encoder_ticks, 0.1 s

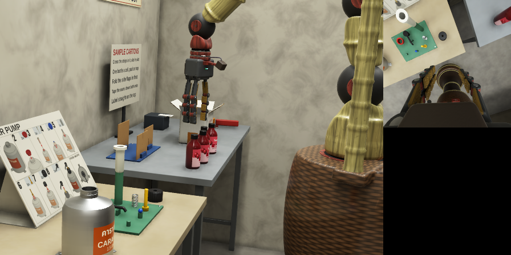R joints -7 5 25 105 -1 46 6, 517 60 1045, 0 -1 -100, 2 -100 1, 65. Torso joints 255. Camera -393 1386 1297, 56 -81 -18, -81 -58 6
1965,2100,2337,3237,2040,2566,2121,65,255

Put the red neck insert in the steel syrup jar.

1904,2127,2336,3211,2050,2564,2175,57,255
